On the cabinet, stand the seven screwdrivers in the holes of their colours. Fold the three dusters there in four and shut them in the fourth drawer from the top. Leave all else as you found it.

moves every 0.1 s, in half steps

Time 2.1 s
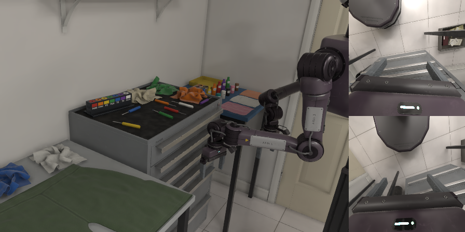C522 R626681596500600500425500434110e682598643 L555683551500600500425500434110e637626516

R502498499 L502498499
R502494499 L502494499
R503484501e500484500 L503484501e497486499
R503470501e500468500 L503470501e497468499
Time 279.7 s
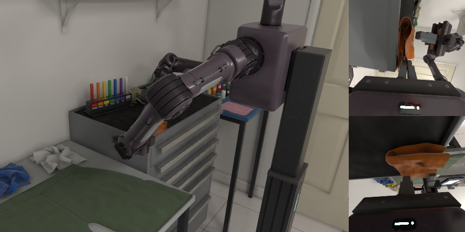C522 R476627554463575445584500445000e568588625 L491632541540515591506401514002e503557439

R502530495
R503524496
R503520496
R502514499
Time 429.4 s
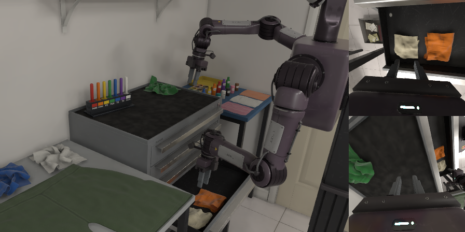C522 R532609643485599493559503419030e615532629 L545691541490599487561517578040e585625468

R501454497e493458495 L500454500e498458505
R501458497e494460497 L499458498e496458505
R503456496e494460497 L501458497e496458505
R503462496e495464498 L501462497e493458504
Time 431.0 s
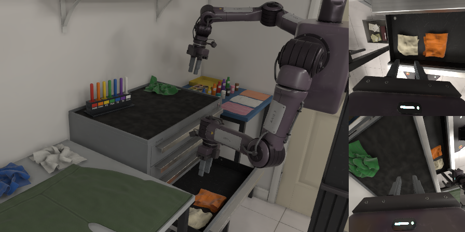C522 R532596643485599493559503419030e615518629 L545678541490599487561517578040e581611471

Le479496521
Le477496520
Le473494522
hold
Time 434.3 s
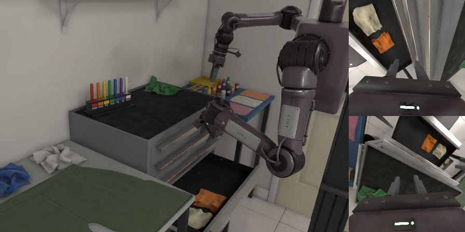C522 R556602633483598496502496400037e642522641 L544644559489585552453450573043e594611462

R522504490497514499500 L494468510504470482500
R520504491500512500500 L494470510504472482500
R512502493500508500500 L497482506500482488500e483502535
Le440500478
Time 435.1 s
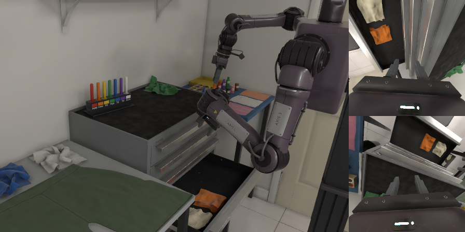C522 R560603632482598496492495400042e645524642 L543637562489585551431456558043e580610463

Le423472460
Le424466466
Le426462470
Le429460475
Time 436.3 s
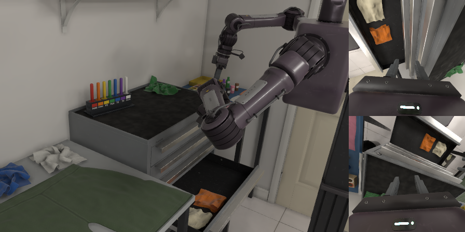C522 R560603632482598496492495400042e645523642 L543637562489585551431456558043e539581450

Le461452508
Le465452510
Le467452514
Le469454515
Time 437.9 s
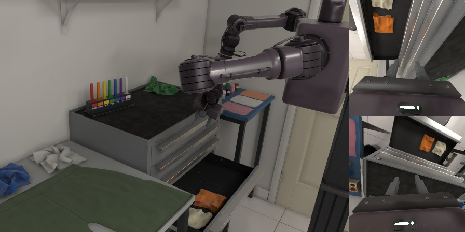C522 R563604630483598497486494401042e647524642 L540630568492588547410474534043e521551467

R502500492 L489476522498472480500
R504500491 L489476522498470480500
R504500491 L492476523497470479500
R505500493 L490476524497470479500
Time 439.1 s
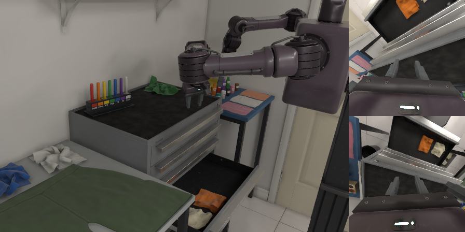C522 R564605626483598497486494401042e648525642 L531618586501592539408516465043e521549486

R504500491 L481494529494466489500
R504500491 L483494528494466489500
R502500492 L484492529495466491500
R504500491 L481494529495466491500
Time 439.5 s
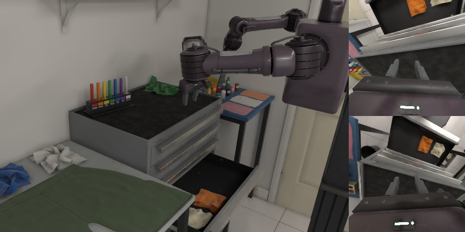C522 R565606625483598497486494401042e648525643 L527617594499594535422521441043e523549495

R504500491 L481494529494466489500
R504500491 L483492528496466489500
R504500491 L483492528496466489500
R504500491 L484494525495470491500
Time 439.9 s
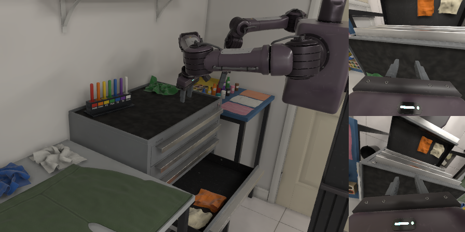C522 R565606624483598497486494401042e648525643 L523616600498595531439524424043e526548506

R502500492 L488494520496474493500
L491494516497480495500
R502498492 L492496511497484495500
L497498504498490496500
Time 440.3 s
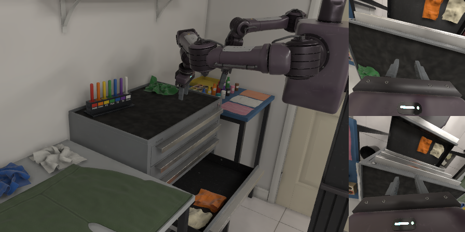C522 R566606623483598497486494401042e648525643 L520615605498596527457524413043e530546513

L499498498
hold
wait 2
L503498496
hold
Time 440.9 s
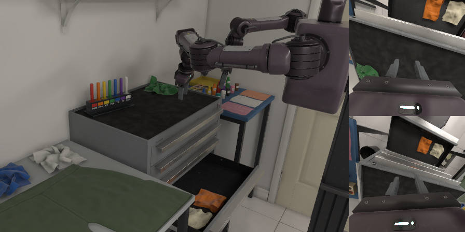C522 R566606623483598497486494401042e648526643 L520615606498596527459524412043e530546514

B504495500
B512485501
B520474501
R501506511498500501500 L500504509500500500500 B527466501
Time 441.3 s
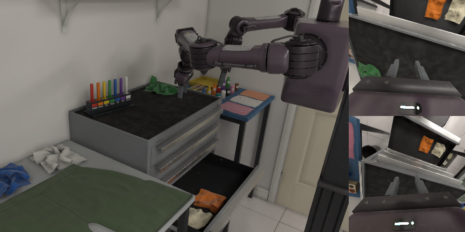C522 R565606628483598497486495401042e647526650 L519614611498596528459525412043e530546521

R502506512 B532459501
B536455501
B538453501
B537454501
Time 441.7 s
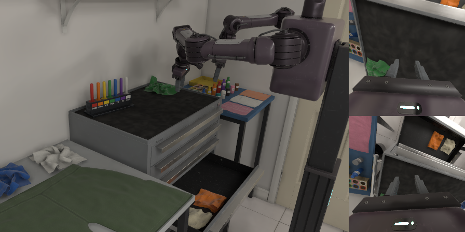C522 R562607656483598496486494401042e645526675 L516615638498596527459524412043e527546545

B534456502
B531461502
B526468501
B518477500
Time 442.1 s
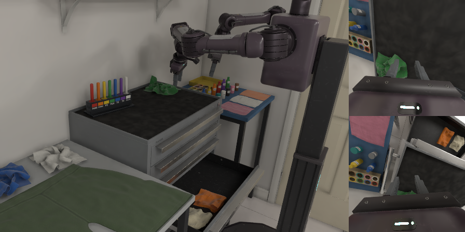C522 R560607678482598496487494401042e642526698 L514615660498596527459524412043e525547567

B510487500
hold
hold
hold
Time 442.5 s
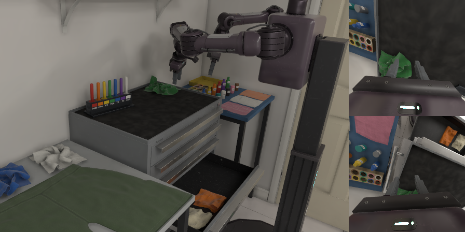C522 R560606681482598496487494401042e642525702 L513615663498596528459524412043e524547570

hold
hold
hold
hold
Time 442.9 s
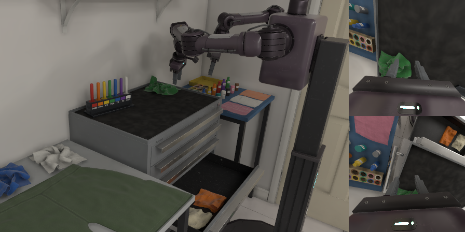C522 R559607682483598496487494401042e642526702 L514615664498596527459524412043e525547571

hold
hold
hold
L504504503500502504500
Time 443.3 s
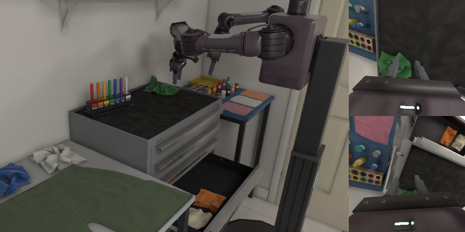C522 R560606681482598496487494401042e642526702 L514615663498596528459524412043e525547571

L504512511499502510500
L505520518497504515500
L508524523497506520497
L506526524497506520500
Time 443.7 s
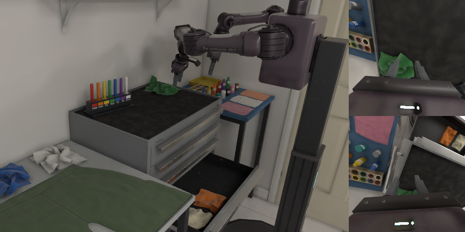C522 R559607682483598496487494401042e642526702 L515619668488596526454518413043e528547576

L505526522497506520500
L505526522496506523500
L505526522497506520500
L502530517498504513500
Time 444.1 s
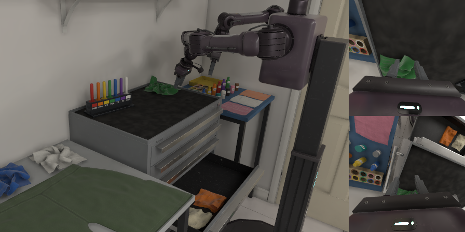C522 R560607681483598496487494401042e642526702 L516626674475594524448508415040e534548583

L497534511499500507500
L494532506
L495528503
L495522503
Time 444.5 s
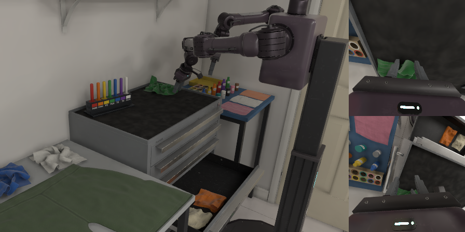C522 R559607681483598496487494401042e642526702 L514633676472593523448506415040e538552587

L496516502
L499512498
L502508499
L501504497
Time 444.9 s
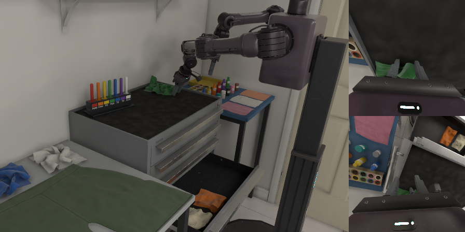C522 R560607681482598496487494401042e642526702 L514637678472593524448506415040e541553589

hold
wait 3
L502496495
hold
L502496492
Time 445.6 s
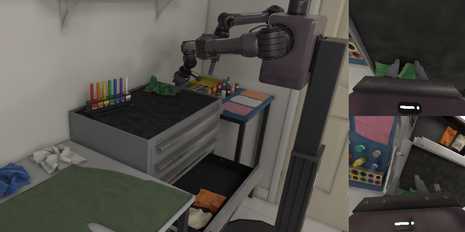C522 R560607681482598496487494401042e642526702 L513637678472593524448506415040e541553589

hold
hold
hold
L501498497500502500482
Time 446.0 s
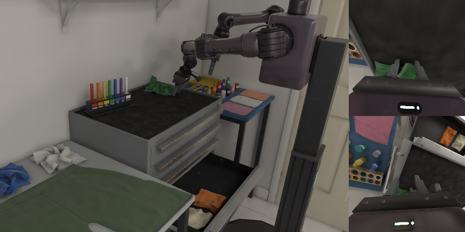C522 R559607681483598496487494401042e642526702 L513637677472593524448506415040e540553588

L501498497500502500460
L501498497
L498500496
L500500496
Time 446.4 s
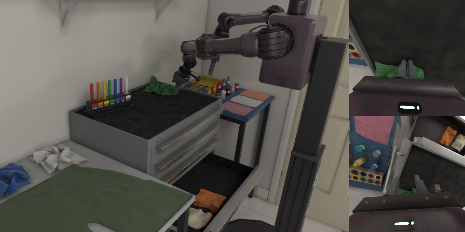C522 R560607681482598496487494401042e642526702 L513637678472593524447506415002e541553589

hold
hold
hold
L502494487500502500500
L503490480500506500500
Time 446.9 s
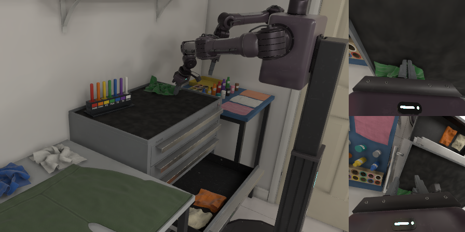C522 R560607681482598496487494401042e642526702 L513637677472593524447506416002e540553588

L503486473500512500500
L506484465500516500500
L506486458498520501500e463488461
L506492453498524501500
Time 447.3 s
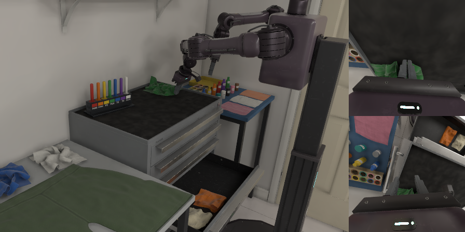C522 R559607681482598496487494401042e642526702 L514634672474593526439506421002e531552579

R498500496 L505496451498524501500
R494504497502502499500 L503498452498524501500
R485512494501504497500 L505498451498524501500
R478516494501504497500 L504498450498524501500
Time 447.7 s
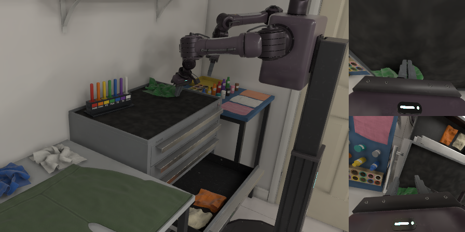C522 R558608681483599497485494401042e639526702 L515634660479593530424504436002e523551567

R477516495503504496500 L502498451498526501500
R476516493503506496500 L503496452498526501500
R476516493503506496500 L505496451498524501500
R478516494501504497500 L505496451498524501500e485488456
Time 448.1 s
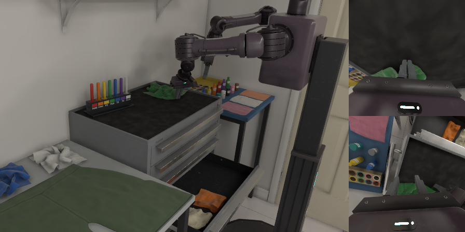C522 R553612680486599498482496402042e631527700 L515633651484593532414502450002e518549555

R478516494501504497500 L505496451498524501500e488486461
R478516494503504496500 L504496454498524501500
R479514495504504498500 L505498459498520501500
R484510495502504499500 L504498466498516501500
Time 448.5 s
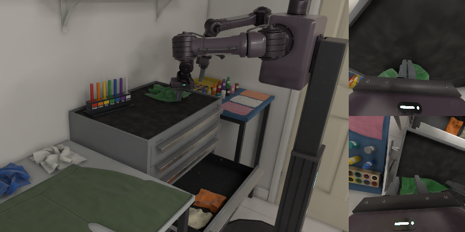C522 R547616680489599500478498402042e624528698 L516633640489594533405501467002e516547546

R488508495 L504498475500514500500
R494504497500502500500 L504498482500510500500
R498502496 L501498490
hold
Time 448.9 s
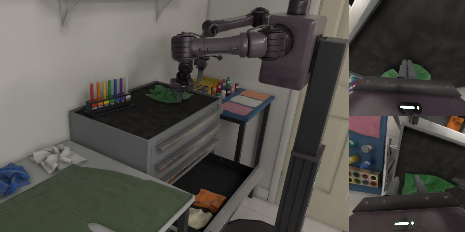C522 R545618679489599501477498403042e621529697 L516633636491594534403500474002e515546541

R502498499 L502498499
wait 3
R502498499 L502500499
L503500501
R502498499
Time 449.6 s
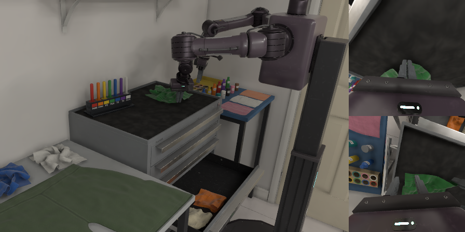C522 R545618679489599501477498403042e621529697 L516633636491594534403500474002e515546542

hold
hold
R497502499502494499500
R493510499501486497503
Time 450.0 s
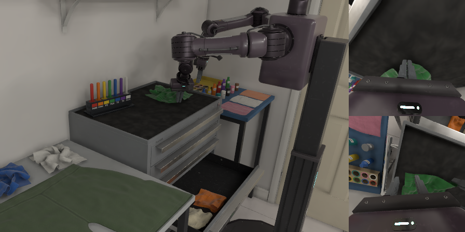C522 R544618680490599501480499402042e621529697 L517633637491594534403500474002e515546542

R488518500501478497500
R486522499501472497500
R486524499503470496500
R484524500503470496500e464502481 L502498499
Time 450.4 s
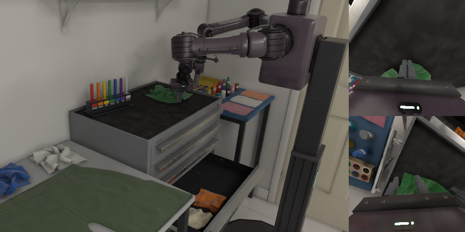C522 R540624680493600500501500400045e615530694 L516633637491594534403500474002e515546542

R485522502501470497500
R485522502501468497500
R487524501502468495500
R485522502503472496500
